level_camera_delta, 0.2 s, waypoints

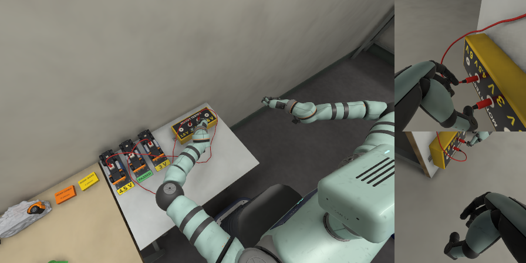R 373 743 600, -5 43 90, -100 -3 -4, 17, tips 14 19 90, 14 60 92, 5 37 63. L 1 850 508, -55 66 52, -67 3 -74, 28, tips 13 -12 92, 13 -67 93, 5 -37 63. Base. Camera 1744, 1 88 48, 100 -1 0

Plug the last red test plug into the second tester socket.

R500500500499500500501t500499500i500500500m500500500 L557445443500500500510t500507504i500493504m500500500 B500499499
